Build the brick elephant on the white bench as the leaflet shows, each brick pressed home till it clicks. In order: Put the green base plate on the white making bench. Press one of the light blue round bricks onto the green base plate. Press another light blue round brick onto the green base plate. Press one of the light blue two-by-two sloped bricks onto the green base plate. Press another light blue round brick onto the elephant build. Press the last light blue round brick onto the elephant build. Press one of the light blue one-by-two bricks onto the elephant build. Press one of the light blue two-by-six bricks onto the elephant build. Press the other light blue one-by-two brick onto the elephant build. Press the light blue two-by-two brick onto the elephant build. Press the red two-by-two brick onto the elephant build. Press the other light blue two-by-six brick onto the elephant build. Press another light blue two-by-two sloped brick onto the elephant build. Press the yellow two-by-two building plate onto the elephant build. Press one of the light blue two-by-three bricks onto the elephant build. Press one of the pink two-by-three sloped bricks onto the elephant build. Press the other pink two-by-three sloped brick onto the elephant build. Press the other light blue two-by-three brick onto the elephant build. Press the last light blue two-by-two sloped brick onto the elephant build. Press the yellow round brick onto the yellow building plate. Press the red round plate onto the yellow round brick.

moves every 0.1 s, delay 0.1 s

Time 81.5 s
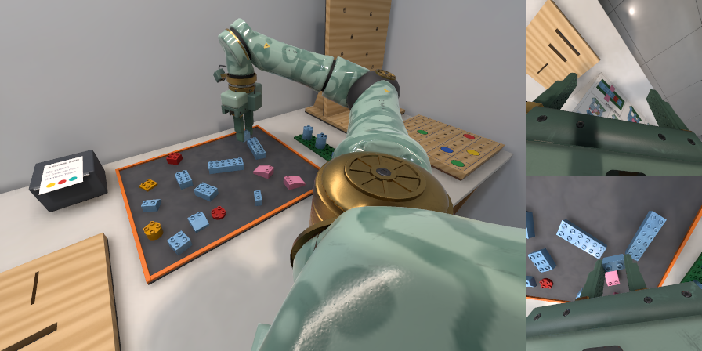C539 R490576384500600500551500586031e556538357 L415542226500600500472500404110e428496156 E427539

R552498504500509500500e536501479
R553499503500509499500e534500477
R552500503500509499500e530499477
R551501504500510499500e529499475
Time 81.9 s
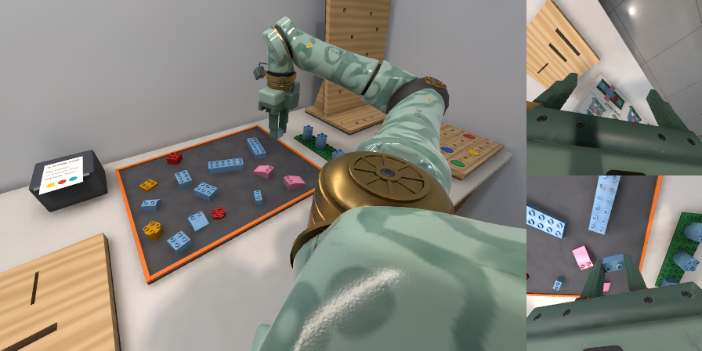C539 R513575386500600501563500578031e572539348 L415542226500600500472500404110e428496156 E427539

R552501504500510500500e526499475
R552502503500509500500e524499475
R551503503500509499500e521499476
R549505503500509499500e517500479
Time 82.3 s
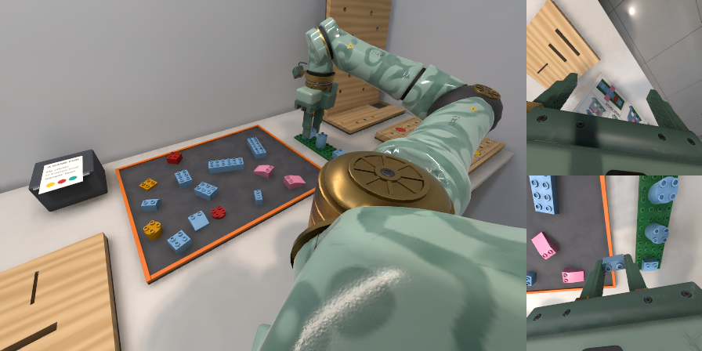C539 R535576387499600500574500568031e585539337 L415541226500600500472500404110e428496156 E427539

R545507503500509500500e514502481
R533509502500508500500e509504487
R519511501500505499500
R508508501500503499500
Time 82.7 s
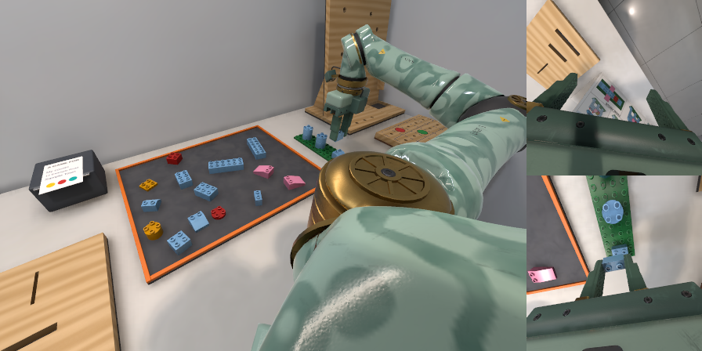C539 R554579389499600500582501557031e591540329 L415542226500600500472500404110e428496156 E427539

hold
hold
hold
R500503500500499500500
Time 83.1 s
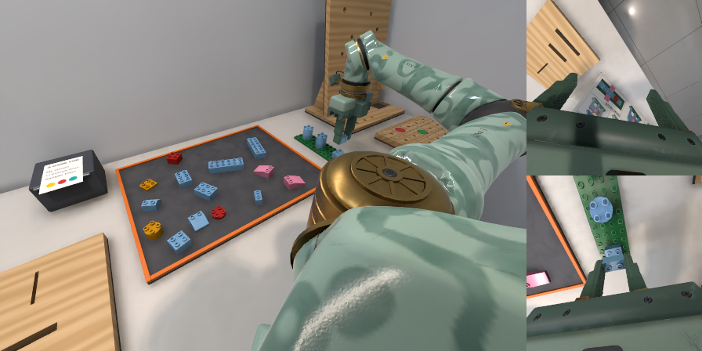C539 R556581389500600500584500555031e592541328 L415542226500600500472500404110e428496156 E427539

R500507500
R500510499
R500511499
R500510500
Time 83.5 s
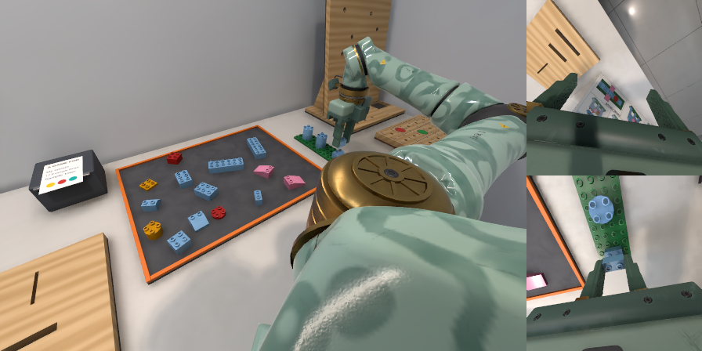C539 R556585389500600500583500556031e592542328 L415542226500600500472500404110e428496156 E427539

R501508500
R501505500
R500503500
R500501499
